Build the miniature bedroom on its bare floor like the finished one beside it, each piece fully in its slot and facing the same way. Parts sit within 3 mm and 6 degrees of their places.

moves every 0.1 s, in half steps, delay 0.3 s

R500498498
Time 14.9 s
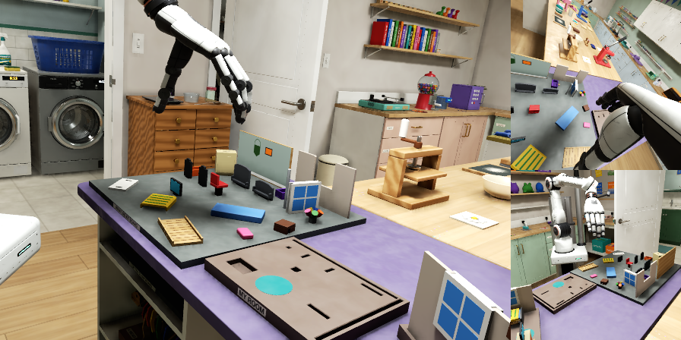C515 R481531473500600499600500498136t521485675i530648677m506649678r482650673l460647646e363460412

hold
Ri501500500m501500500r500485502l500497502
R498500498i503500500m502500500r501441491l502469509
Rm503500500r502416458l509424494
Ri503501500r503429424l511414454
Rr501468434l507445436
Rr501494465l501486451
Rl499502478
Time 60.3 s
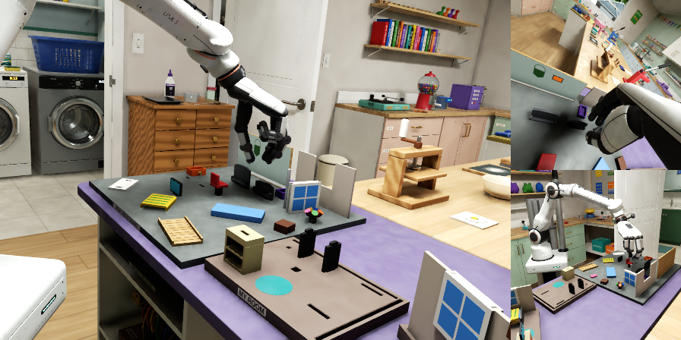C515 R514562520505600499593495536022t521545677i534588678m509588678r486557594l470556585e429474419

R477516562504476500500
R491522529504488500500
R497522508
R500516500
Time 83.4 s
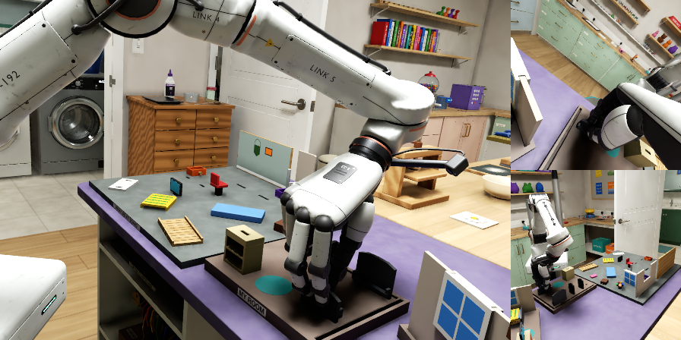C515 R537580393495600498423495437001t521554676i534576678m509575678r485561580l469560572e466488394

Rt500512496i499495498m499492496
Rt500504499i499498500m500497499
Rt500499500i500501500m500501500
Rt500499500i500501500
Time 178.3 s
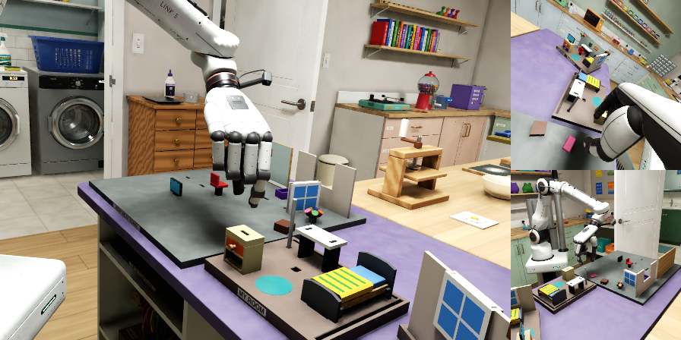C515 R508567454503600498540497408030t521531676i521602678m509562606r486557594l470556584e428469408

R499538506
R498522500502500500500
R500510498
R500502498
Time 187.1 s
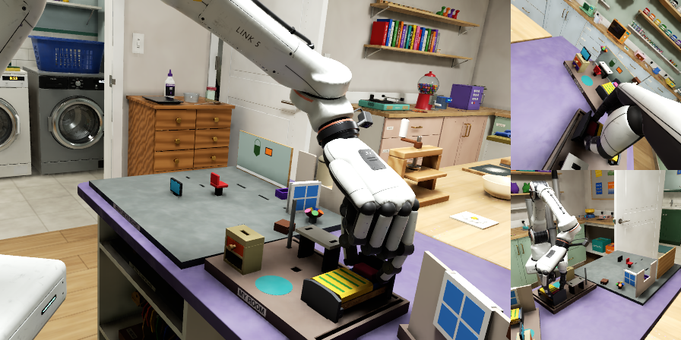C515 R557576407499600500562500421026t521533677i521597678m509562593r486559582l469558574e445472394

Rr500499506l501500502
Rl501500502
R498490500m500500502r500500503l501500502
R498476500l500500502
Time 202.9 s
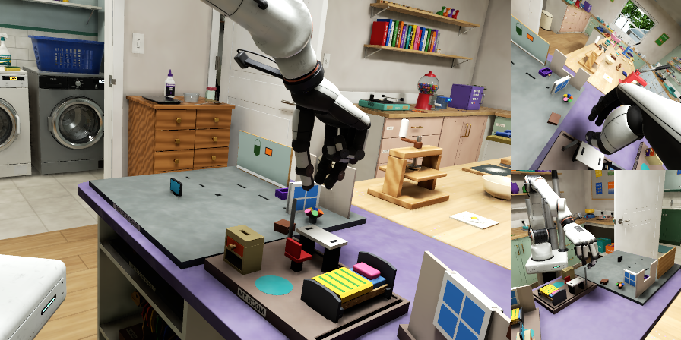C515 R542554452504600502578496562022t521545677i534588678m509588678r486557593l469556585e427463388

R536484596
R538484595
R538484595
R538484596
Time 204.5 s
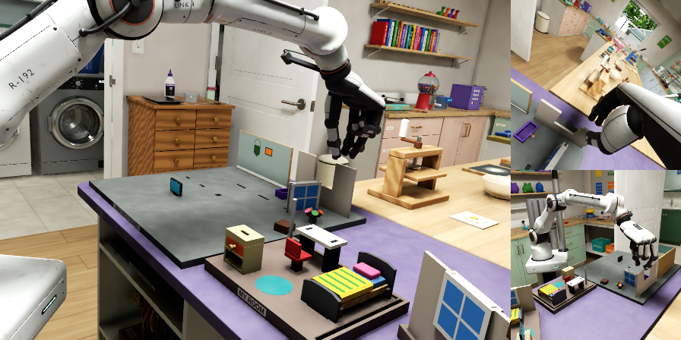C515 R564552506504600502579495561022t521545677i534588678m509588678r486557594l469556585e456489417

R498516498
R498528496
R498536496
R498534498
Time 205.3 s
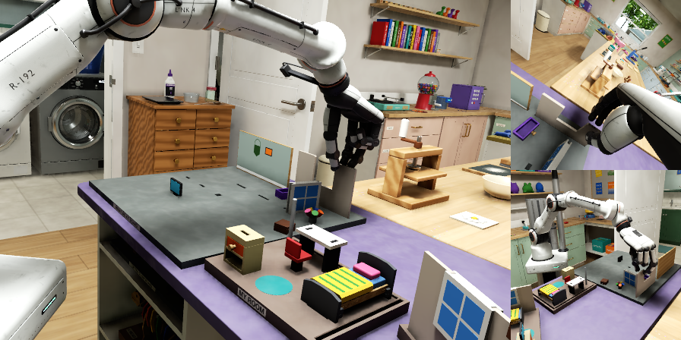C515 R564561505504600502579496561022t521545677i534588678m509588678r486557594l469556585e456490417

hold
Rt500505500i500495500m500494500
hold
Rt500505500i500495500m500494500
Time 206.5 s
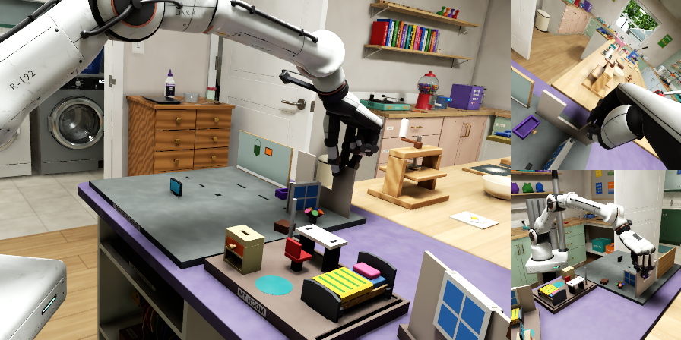C515 R564563505504600502579495561003t521553678i534577679m509577679r486557594l469556585e456490417

Rr500500496l501501496
R498486498t502518494r500500496l501501496
R498470498t502517495r500501496
R498444498r500501496l500501497
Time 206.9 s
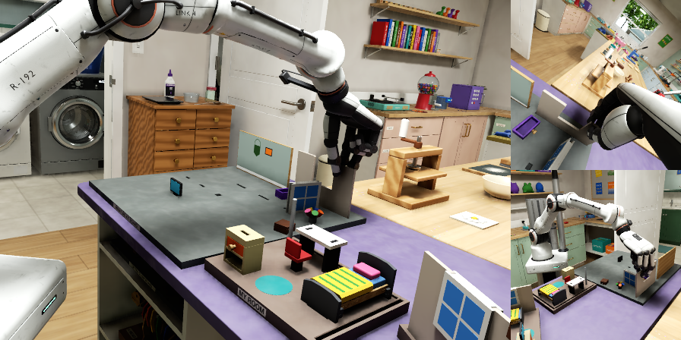C515 R564563505504600502579496561001t521554676i533577677m509576678r486556590l470556581e456490417

R496418496502502500500r500501496l500501497
R494404481502508500500
R492400457500514500500r499501496l500501497
R487420432500522500500
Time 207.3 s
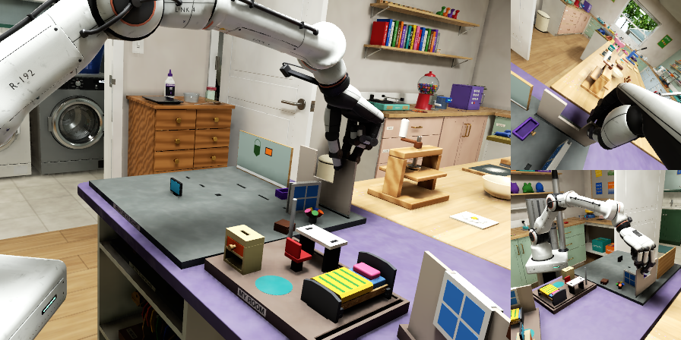C515 R564555505504600502579495561001t521555676i534577678m509576678r486557585l470557577e455489417

R483448410500532500500r499502498l500501497
R481474395498536502500
R481490391498536502500t501517494r500502499
R481500389498538502500
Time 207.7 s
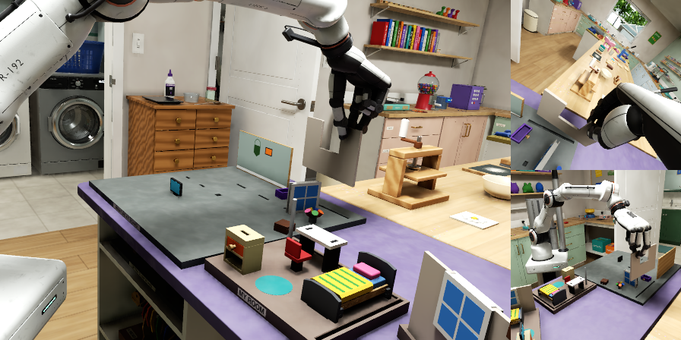C515 R562537494505600503587494549001t522555676i534577678m509576678r486558581l469559574e448479409

R480504387498540502500
R479502389496540502500
R479502389496538502500
R479502391498538502500
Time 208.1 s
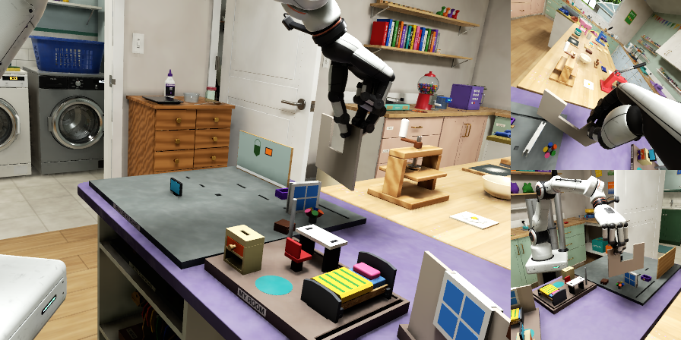C515 R559535471505600502597494523001t521555676i534577678m509576678r486560580l469559572e437469399

R481502391498538500500
R481502389496538502500
R481504389496538502500
R481504389498540502500
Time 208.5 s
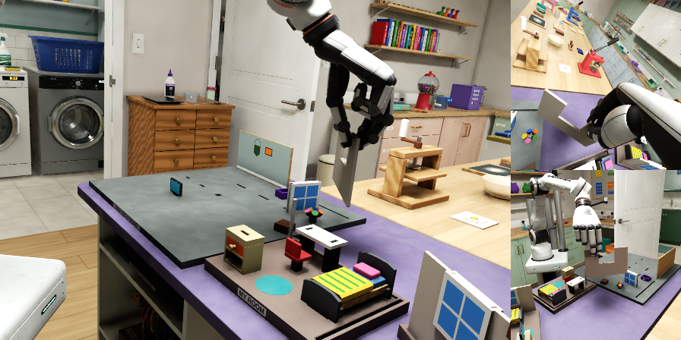C515 R555535447505600501600495493001t521555676i534577678m509576678r486560580l469559572e428464391

R480502387498540502500
R482502387496540502500
R481502389496538502500
R481504389498538502500
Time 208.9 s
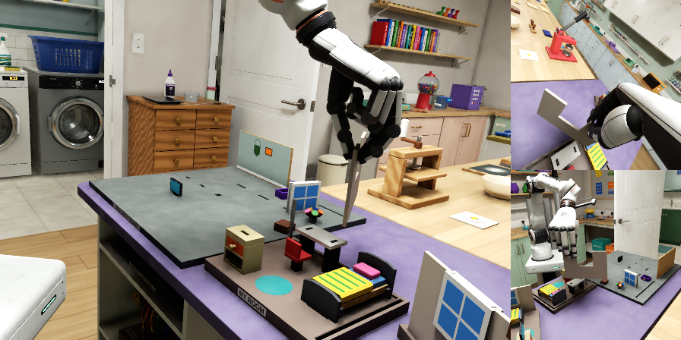C515 R551536424505600499593495465001t521555676i534577678m509576678r486560580l469559572e421462385

R482504387498540502500
R483514394498538502500
R484530408498532502500
R486546426496526502500
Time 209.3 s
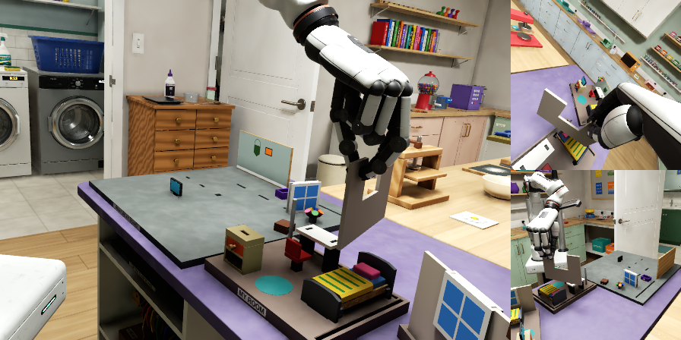C515 R547536400504600498580495440001t521555676i534577678m509576678r486560580l469559572e418461382

R489562447498520502500
R495562469498512500500
R497552486
R496534496
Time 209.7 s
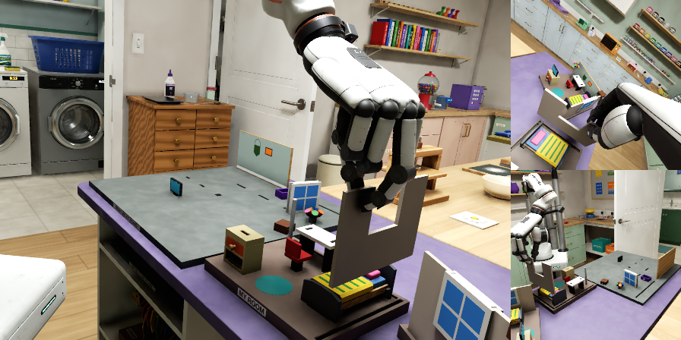C515 R544544382503600497564495423001t521555676i534577678m509576678r486560580l469559572e419461381

R496518498
R496508500
R498502500
hold
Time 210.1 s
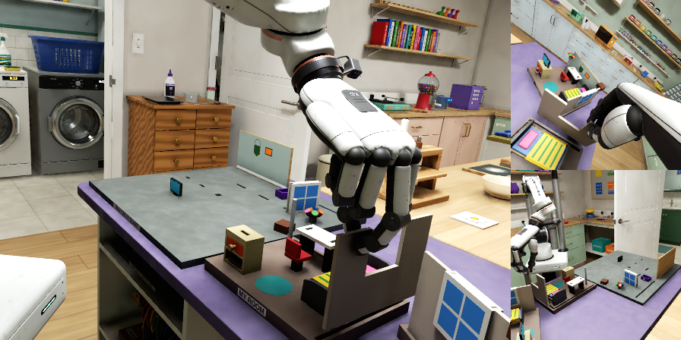C515 R543554379503600496561495421001t521555676i534577678m509576678r486560580l469559572e421461381

hold
hold
R498500504500498500500
R497504510
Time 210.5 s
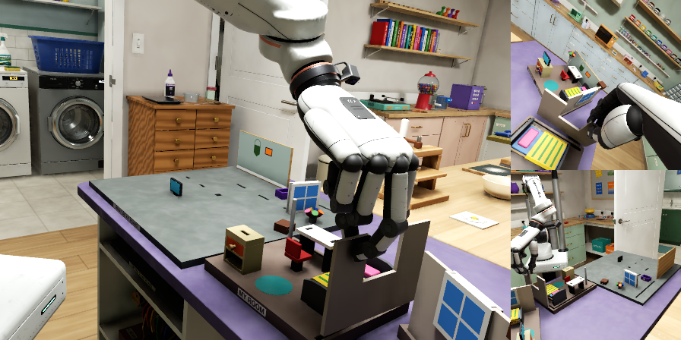C515 R543555379503600495561495421001t521555676i534577678m509576678r486560580l469559572e421461381

R495508514500496500500
R495508514502496498500
R495506512502496498500
R495504508t500517494i498492497m500492497r500501499
R496500504500498500500
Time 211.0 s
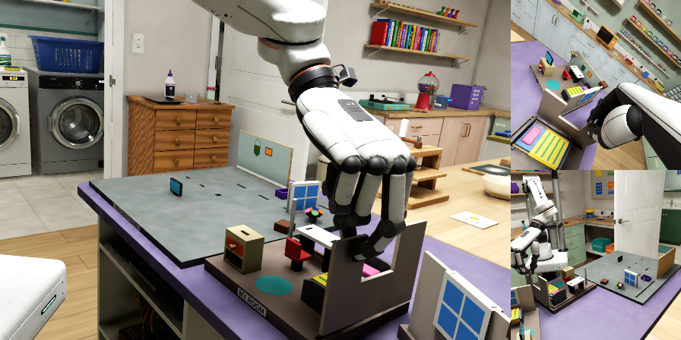C515 R543556381503600495563495423001t521555676i534577678m509576678r486560580l469559572e421461382

R498498500
hold
hold
R498498498
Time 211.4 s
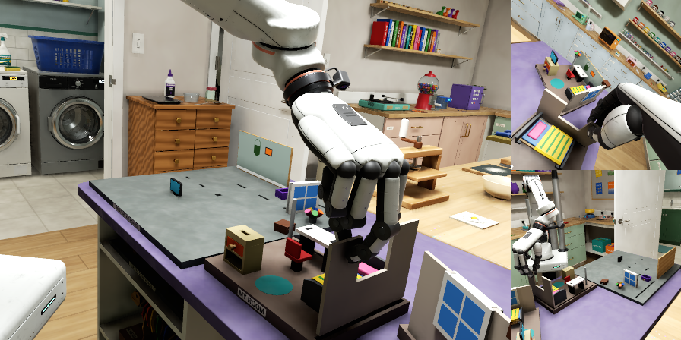C515 R542557383503600496565495424001t521555676i533577678m509576678r486561579l469559572e421461382

R498498496500502500500
hold
R498500496
hold
R498502498
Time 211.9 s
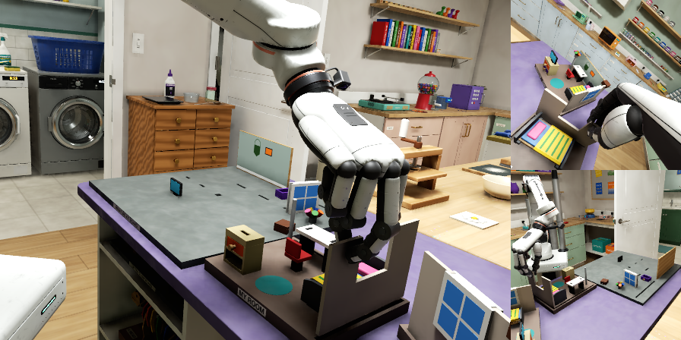C515 R542557382503600496564495423001t521555676i533577678m509576678r486561579l469559572e421461382

hold
R498502500
R498504500
R498508500
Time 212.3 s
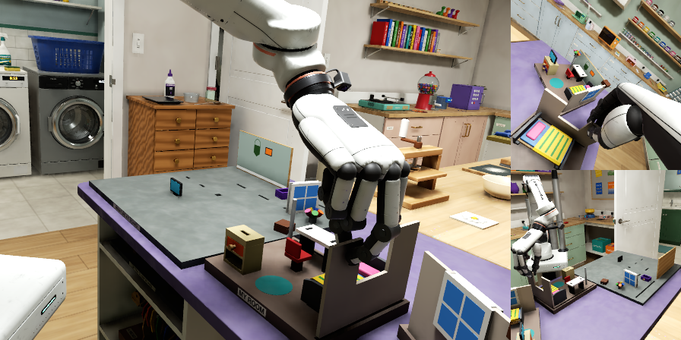C515 R542558382503600496564495423001t521555676i533577678m509576678r486561579l469559572e421461382

R498512498
R498514498
R498508498
R498502500
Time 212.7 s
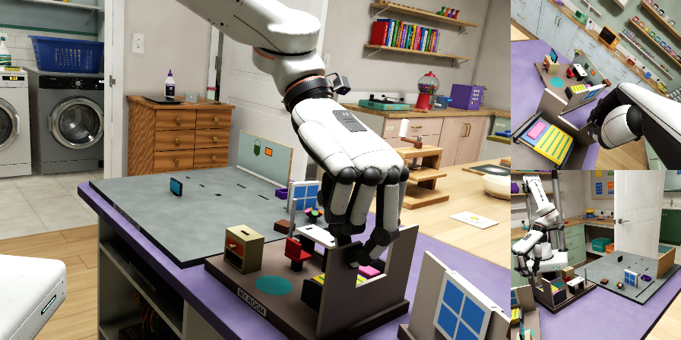C515 R542560382503600496564495423001t521555676i533577678m509576678r486561579l469559572e422462382

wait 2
Rt500512496i499494498m499494497
Rt500504499i500498499m500498499
Rt500499500i500501500m500501500
Rt500499500i500501500m500501500
Rt500498500i500502500m500502500
Rt500498500i500503500m500502500
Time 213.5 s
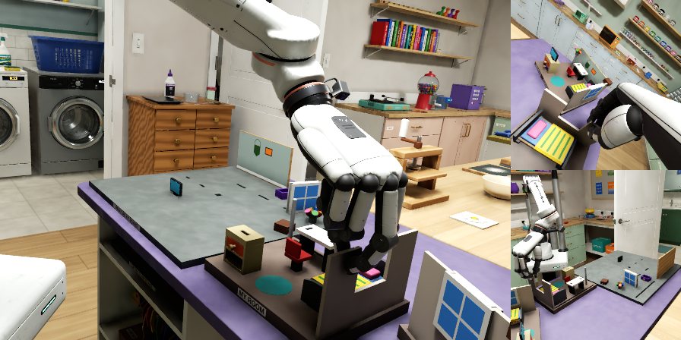C515 R542561382503600496564495423003t521554677i534578678m510577678r486561579l469559572e422462382

Rt500495500i500506500m500507500r500499502l500499502
Rt500494500i500507500m500509500r500496504
Rr500497509l500499506
Rm500503500r500499506l502496506
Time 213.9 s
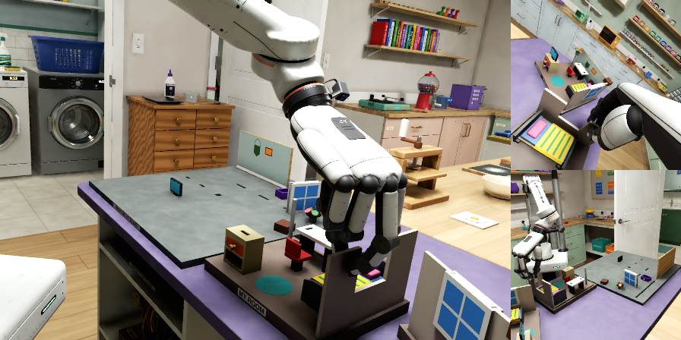C515 R542562382503600496564495423009t521551677i534582678m509581678r486560580l469559572e422462382

R498496498r500500504l501498507
R500486498r500500503l500501504
R500472498l500501504
R498456500r500500503
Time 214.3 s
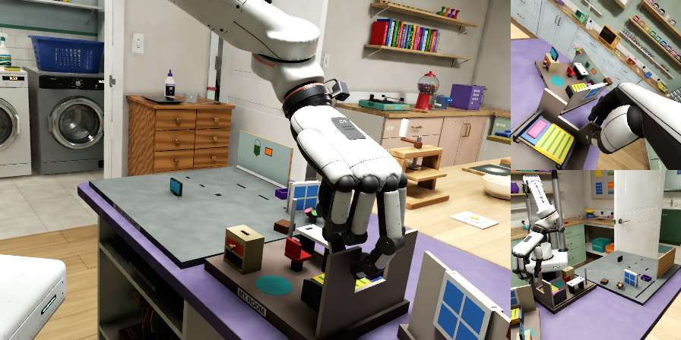C515 R542561382503600496564495423020t521546677i534587678m509587678r486558588l470555580e422462382

R498450500r500500503l501499503
R500454500r500500503
R498466498
R498480498
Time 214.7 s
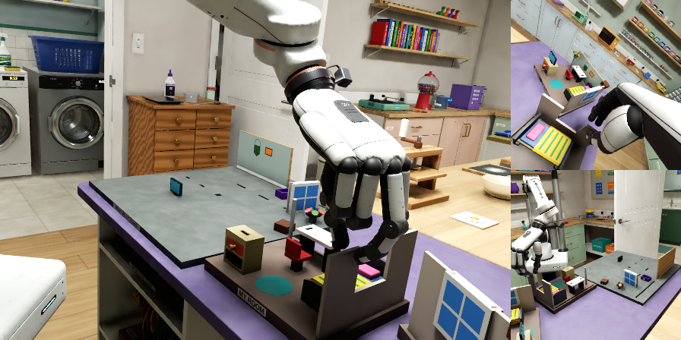C515 R543553382503600496564495423020t521546677i534587678m509587678r486557591l469556584e420461381

hold
hold
hold
hold
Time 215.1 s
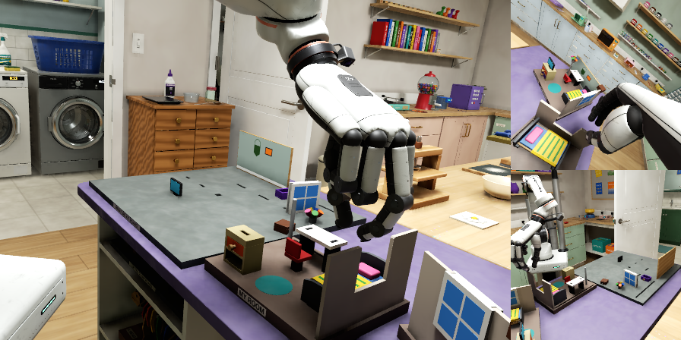C515 R542549382503600496564495423020t521546677i534587678m509587678r486557593l470556585e419461381

B501505500
B503517500
B505531500
B507541499
B508541499
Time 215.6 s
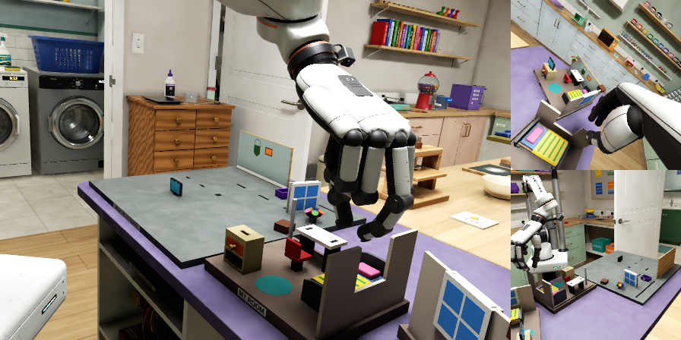C515 R543549384503600496564495423020t521546677i534587678m509587678r486557593l470556585e419461384

B506531500
B503515500
hold
hold
